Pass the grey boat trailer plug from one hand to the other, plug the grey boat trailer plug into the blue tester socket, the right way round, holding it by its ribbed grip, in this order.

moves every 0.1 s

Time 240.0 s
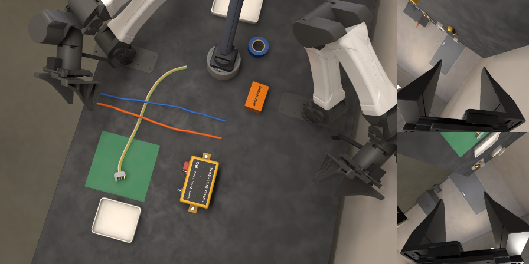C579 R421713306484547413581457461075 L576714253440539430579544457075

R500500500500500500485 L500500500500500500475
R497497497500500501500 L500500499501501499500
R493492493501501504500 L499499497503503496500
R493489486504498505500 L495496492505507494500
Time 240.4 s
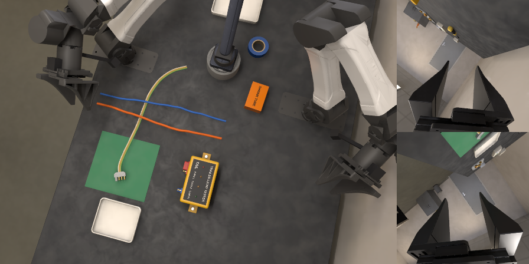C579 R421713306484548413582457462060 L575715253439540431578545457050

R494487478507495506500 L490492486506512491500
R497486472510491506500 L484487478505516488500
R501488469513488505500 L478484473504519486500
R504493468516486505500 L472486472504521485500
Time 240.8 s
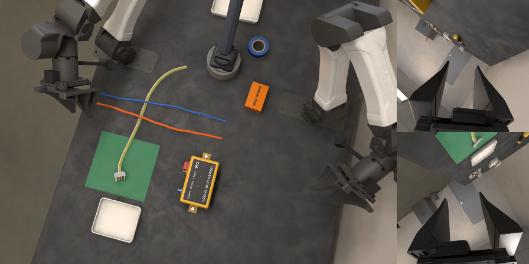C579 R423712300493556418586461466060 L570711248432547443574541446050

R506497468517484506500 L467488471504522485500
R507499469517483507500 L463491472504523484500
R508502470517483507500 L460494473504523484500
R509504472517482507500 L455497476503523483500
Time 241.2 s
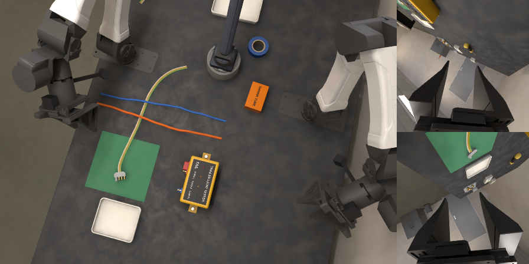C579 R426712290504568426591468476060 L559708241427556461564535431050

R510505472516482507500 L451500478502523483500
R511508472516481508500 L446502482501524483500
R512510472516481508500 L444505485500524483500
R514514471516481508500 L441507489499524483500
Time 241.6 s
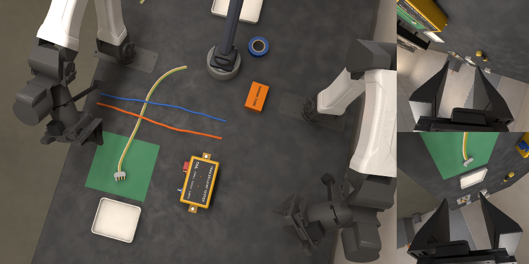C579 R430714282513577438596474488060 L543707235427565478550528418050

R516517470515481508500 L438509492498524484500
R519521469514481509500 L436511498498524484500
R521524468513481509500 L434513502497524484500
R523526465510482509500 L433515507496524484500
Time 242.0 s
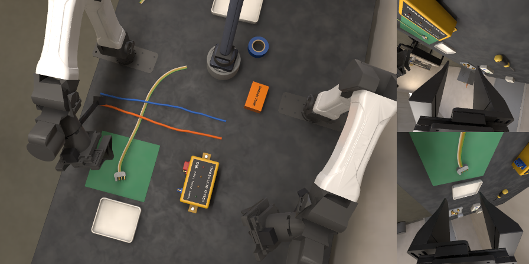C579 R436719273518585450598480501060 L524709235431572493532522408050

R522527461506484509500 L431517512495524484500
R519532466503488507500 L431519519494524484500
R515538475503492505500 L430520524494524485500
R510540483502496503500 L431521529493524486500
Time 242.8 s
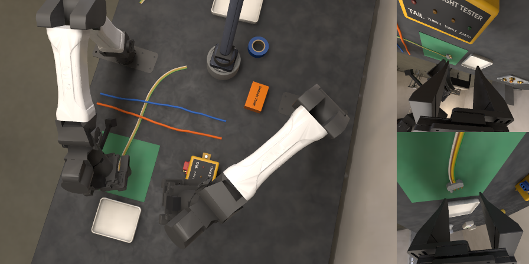C579 R443736265520590460598484513060 L486717249447584512493509401050

L486509509
hold
hold
hold
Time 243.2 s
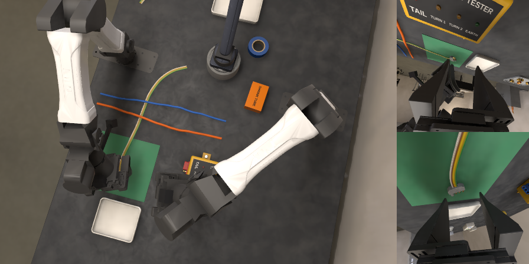C579 R443737265520590460598484512060 L484718251448585512490508401050

R499509499503499502500
R498511498504499503500
R497514496505499503500
R498514494505499503500
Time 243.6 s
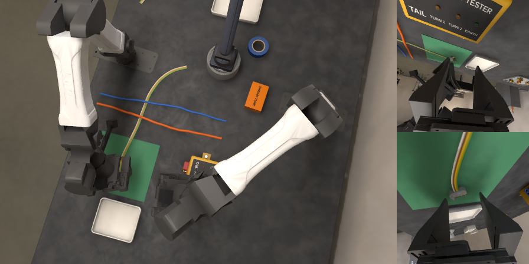C579 R443740265519591463598485512060 L484718251449585512490508401050

R498510492504499502500
hold
hold
hold
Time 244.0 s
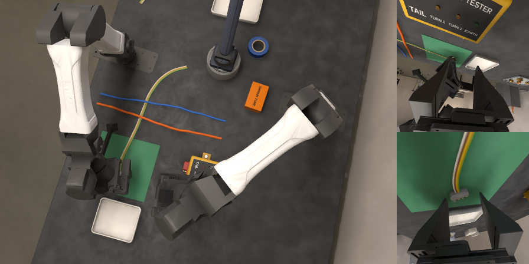C579 R443741264518592464598485511060 L484718251449585512490508401050

R504501499501497500500
R509500500501495499500
R514500502501490498500
R519500504501484498500
R522499506501477497500
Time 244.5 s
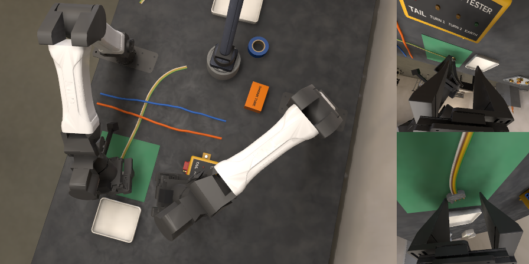C579 R445741264520592466597485517060 L484718251449585512490508401050

R524499507501472497500
R524499509501469497500
R525500510501467497500
R523500511501466497500
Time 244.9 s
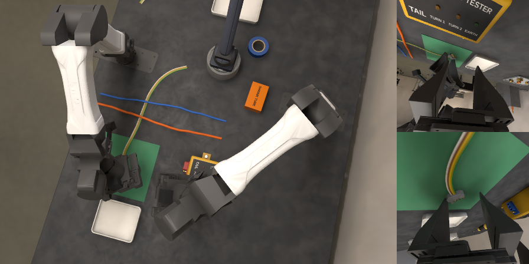C579 R450741266528591471591484538060 L484718251449585512490508401050

R522501513502466497500
R521501514502465496500
R522501515502465496500
R522501517502464496500
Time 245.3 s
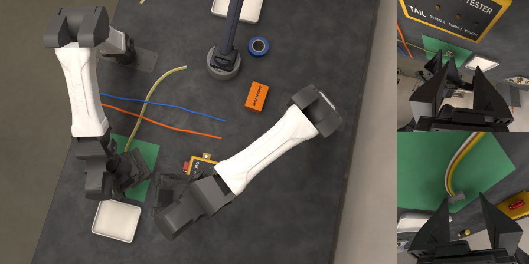C579 R454740269536591480578483561060 L484718251449585512490508401050

R521501518502465496500
R520500518502465496500
R519501519502465496500
R517501518502467496500
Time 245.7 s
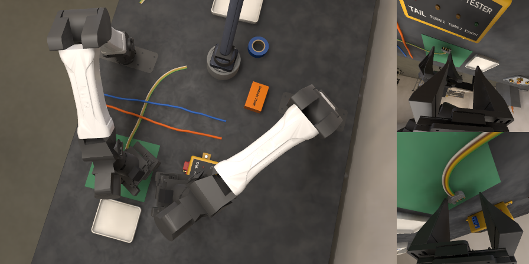C579 R458740273541591491558482579060 L484718251449585512490508401050

R516501517502470497500
R514501515502476497500
R512501512502482497500
hold
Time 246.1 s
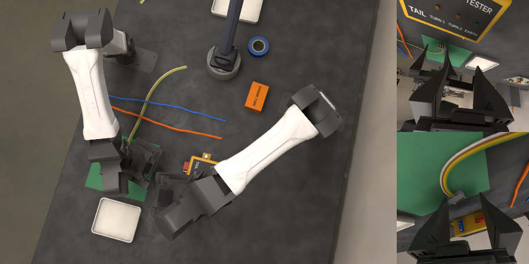C579 R460740276543590499541482589060 L484718251449585512490508401050

hold
R505501502
hold
hold
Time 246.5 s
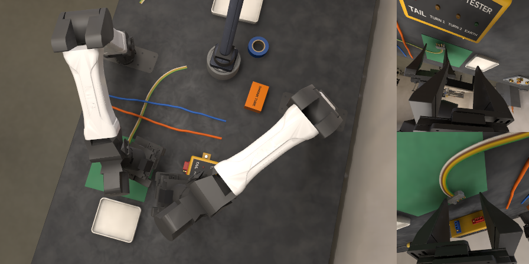C579 R461740277543590501538481591060 L484718251449585512490508401050

R501491501
R497480502500499498500 L500504498500500498500
R493470501500500497500 L500504498500498497500
R489463500500501496500 L499505500500496495500
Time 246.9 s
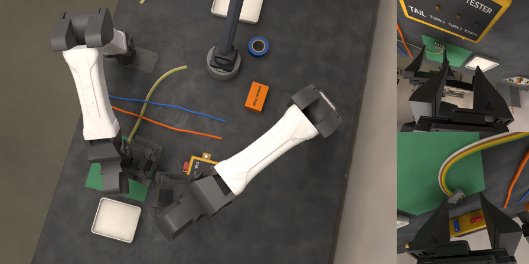C579 R460738277543590502537480590060 L484718251449585512490508401050

R478463499502504494500 L494507505499493492500
R466467497503509491500 L487510512498490490500
R454472499505513489500 L475513526497490487500
R443478504505518487500 L463516538495490487500
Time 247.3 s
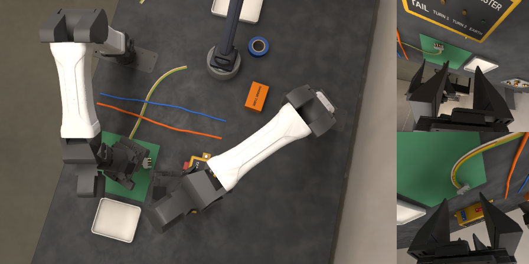C579 R451731276548588499544477586060 L481719254453588508495506400050

R438481509506520486500 L451517545494492490500
R437483513505521485500 L446519546492493494500
R439485514504521485500 L454528540493494496500
R445487514502520487500 L465537530495495497500
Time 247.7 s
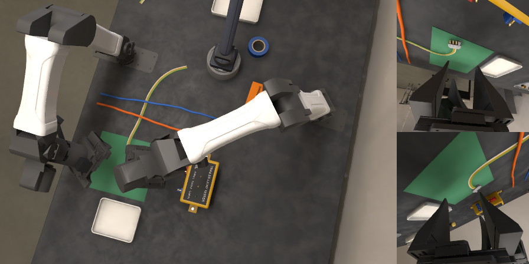C579 R432727278555583491560469574060 L468723268459591503497502400050

R455489511501516489500 L478543518497496497500
R468492508500511492500 L487545508498496497500
R482494504499506494500 L495542501499497496500
R493496501499503495500 L501538500
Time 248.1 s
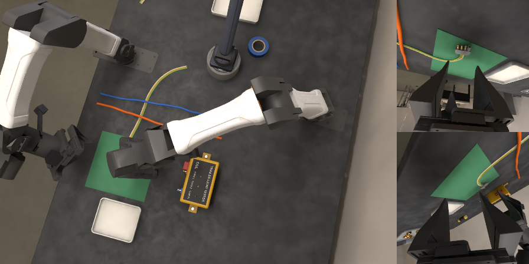C579 R421725281558580484567465566060 L464732272460592501499500400050

R499498499 L502530500500498496500
hold
hold
L500513499
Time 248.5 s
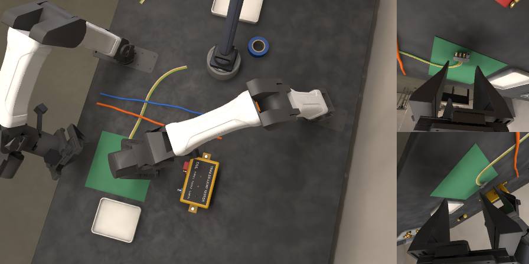C579 R421724282559579483567464565060 L464735272461592501499500400050

hold
L500514499
L498515499500498499500
L497518499500497499500
L496522500
L497526500500496499500
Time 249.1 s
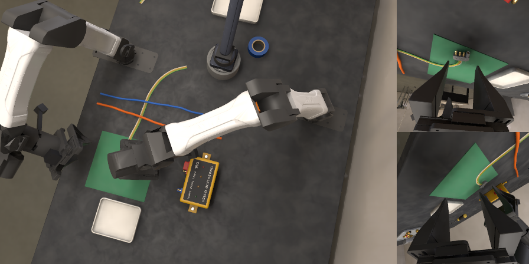C579 R421724282559579483567464565060 L463735272460592500500500400050

L498530501
L500531502
L501531503500497497500
L501527503
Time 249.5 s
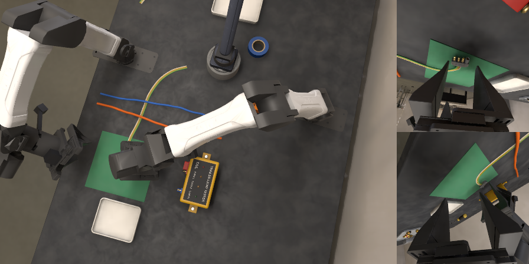C579 R421724282559579483567464565060 L463739272460592499502500400050

L501523503
L501519503
hold
L501515502501499498500
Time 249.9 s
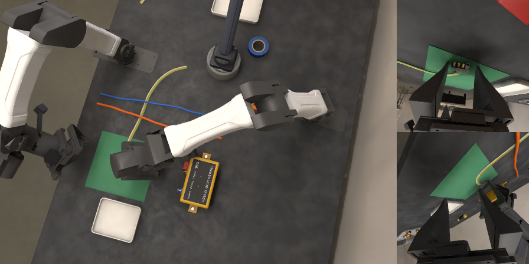C579 R421724282559579483567464565060 L463742272461592499503500400050

hold
hold
L501514502501499498478
hold
hold
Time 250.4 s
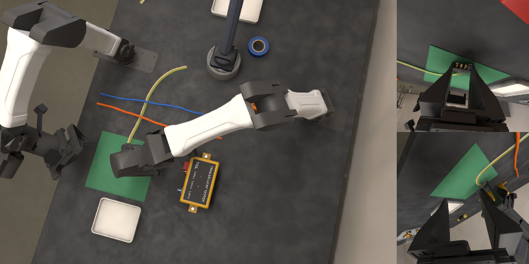C579 R421724282559579483567464565060 L462742272460592499503501400032

hold
hold
L502514501500499498495
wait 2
R503499496499499498478 L500498498496500501500
R506499495499498497500 L498484494492501503500
R509499494498497496500 L497473492487501505500
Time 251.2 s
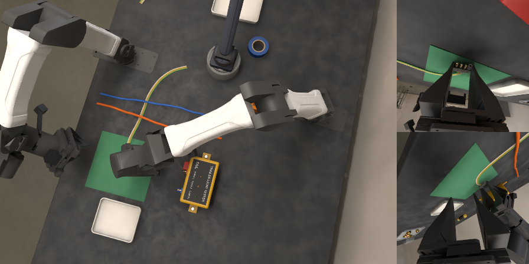C579 R421724281559579483566464566038 L462742272460592499503500400032

R512499493498496495500 L496465491481502507500
R517499492498495494500 L496460492476502509500
R524500491498493492500 L497457495472503510500
R531503493498492490500 L498459498469504510500
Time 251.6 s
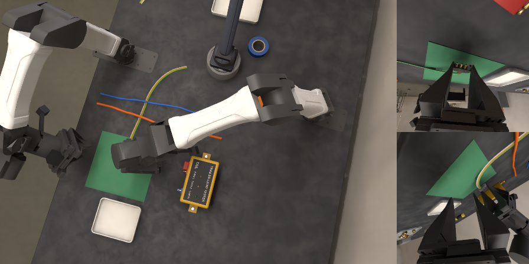C579 R424724281562577484564463568038 L463736272458590487502487401032

R537505496499490488500 L500465500468504509500
R540505496499490487500 L501469500467504509500
R543506497500489486500 L501471500467504509500
R545506499500489486500 L499472498466504510500
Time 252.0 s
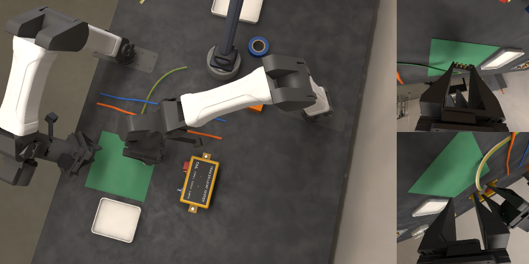C579 R432724279568572488555461574038 L465731274453583469498464407032

R546505500501489485500 L497471497466504511500
R546504501500489485500 L495473496465504511500
R545503501500489485500 L494475496465503511500
R545503502500490485500 L494476496465503511500
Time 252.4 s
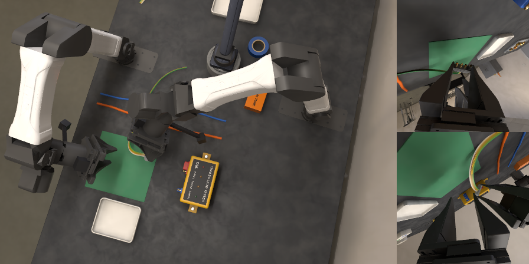C579 R443725278575565494543457579038 L466729276447570453495442419032

R544503503501490486500 L495479497466503511500
R542503504501491487500 L497487497466503509500
R539503504502492488500 L498494498467504508500
R534504505502493489500 L501498500470504506500
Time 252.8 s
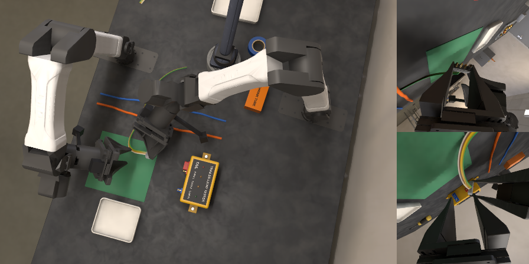C579 R453725278581558501532455583038 L466730277442554439494423437032

R528504505502494491500 L503503501473503504500
R522504505503496492500 L505509502479503501500
R516504505503497494500 L507512502484502499500
R512504505503498495500 L506509502
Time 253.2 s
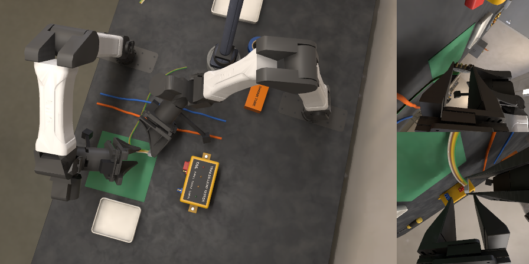C579 R458725278584554504525454585038 L468732277439541432493412453032

hold
hold
hold
hold
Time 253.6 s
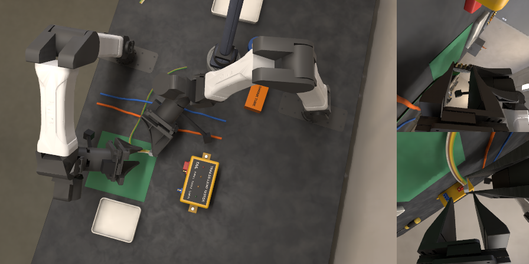C579 R459725278584553505524454585038 L468731277438537431494410457032

hold
R505505504
R506508502501499497500 L503507501
R507512499499498497500
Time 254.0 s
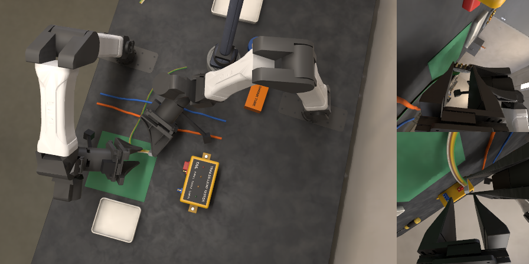C579 R459725278585553505524454585038 L468731277438537431494410457032

R510518501
R512523503500497497500
R515525505502498497500
R516524506503499497500
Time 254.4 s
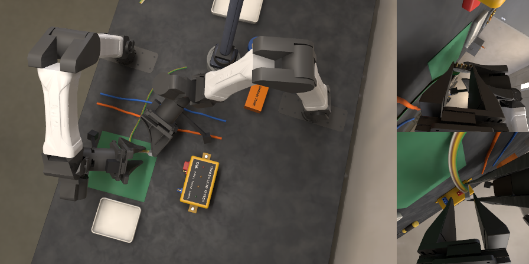C579 R461729279585552507522453586038 L468731277438537431494410457032

R517516504501500498500
R516506502499500498500
R514501501
R512498500
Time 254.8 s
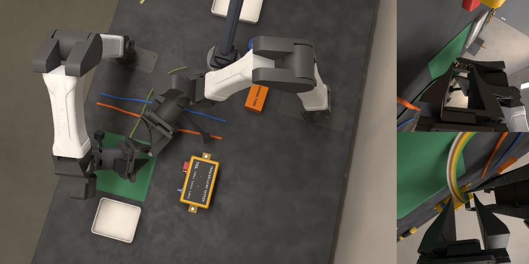C579 R465732280585552509521452585038 L468731277438537431494410457032

hold
hold
hold
hold
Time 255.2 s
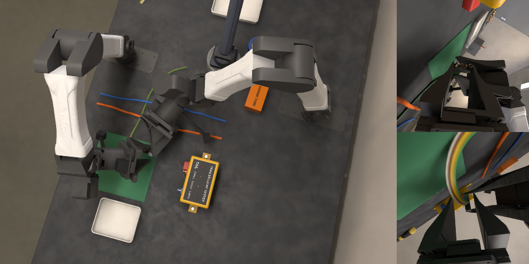C579 R465733280585552508521452585038 L468731277438537431494410457032

R505493500498501499462
hold
hold
hold
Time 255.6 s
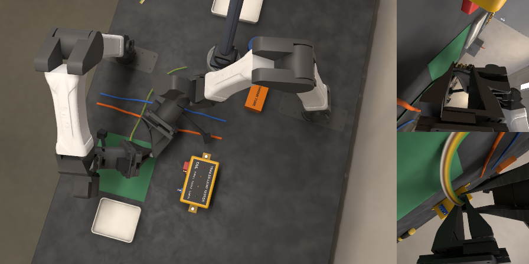C579 R466732281585552508521452585009 L468731277439537430494410458032

hold
hold
R502496497 L502507503499500498512
L502506503499500499500
L503499502499499500500
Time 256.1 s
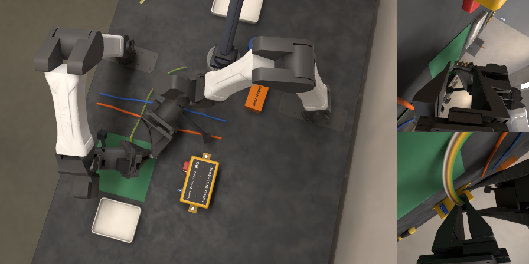C579 R466732280585552508521453585009 L468731277438537430494410458044

R502495499498500499500 L506493501499498501500
L511491502499497500500
L516488505499496499500
L521480509498495497500
R502495499498500499500 L523469511497494495500
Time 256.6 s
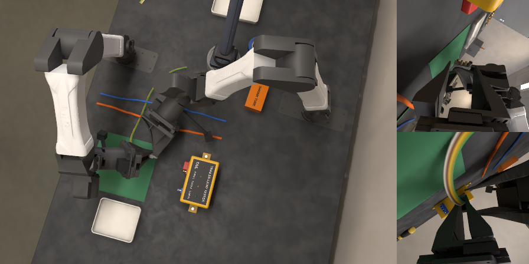C579 R466732280585552508521453586009 L469730278440537429494409458044

R502498496497500501500 L522453508495492493500
R502500491495500502500 L520439503494490492500
R503502479489501504500 L516424498493488494500
R505504467482501506500 L512412495493488497500
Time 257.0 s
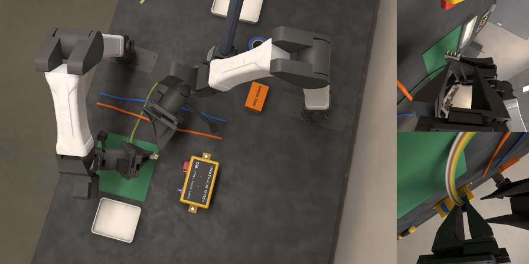C579 R466733279585552506521454586009 L473719280445537425491408461044

R508505455476501508500 L511414495494489500500
R511505446471501509500 L511425496496491502500
R514504443469501510500 L511446497497494501500
R516506444470501509500 L510465499498496500500
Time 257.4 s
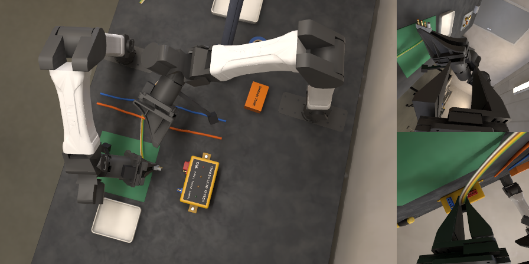C579 R469735269582557497523472593009 L473699279450533420498407463044

R518513453477501508500
R519519464484501506500
R517518475490501505500
R515517485495501503500
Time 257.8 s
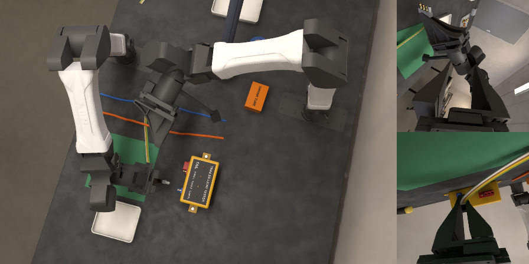C579 R474737259579560487523490597009 L475697278452534419495407464044

hold
R505515497501501502500
hold
R501511500
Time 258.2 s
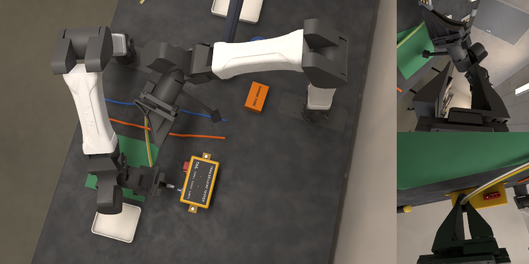C579 R477738257579560486523492597009 L475697278452534419495407464044

hold
hold
R502510498501501502500
R503510496501502503500
R504511495500502504500
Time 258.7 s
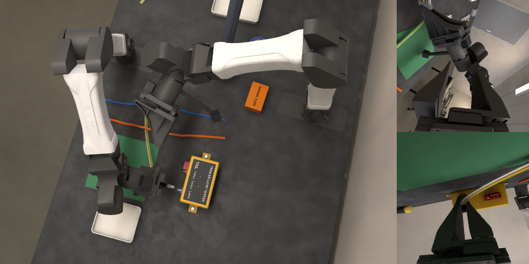C579 R477739257578560485524492597009 L475697278452534419495407464044

R505511495 L501486501
R505510496
hold
hold
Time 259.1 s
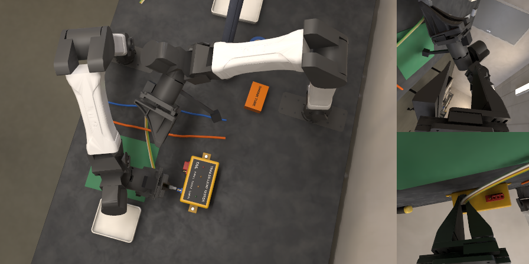C579 R478739256577562484525493597009 L475697278452534419495407464044

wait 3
R502509499
R504509497501501502500
R505508497
R506508497
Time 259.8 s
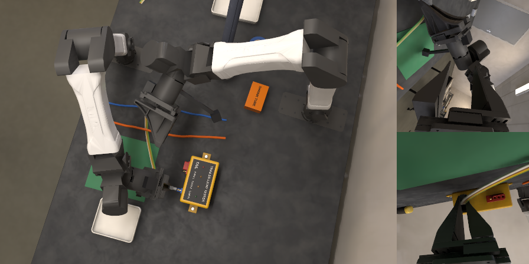C579 R478739256577562484526493596009 L475697278452534419495407464044

R506507497
R505507496500501501500
R505506496
hold
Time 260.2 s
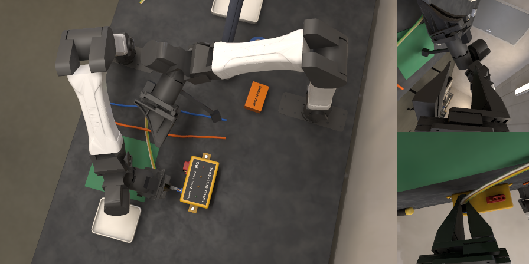C579 R479740256576563484527492596009 L475697278452534419495407464044

hold
R501495494495499497500
R498486493492498494500
R494484493491499492500
R492485494
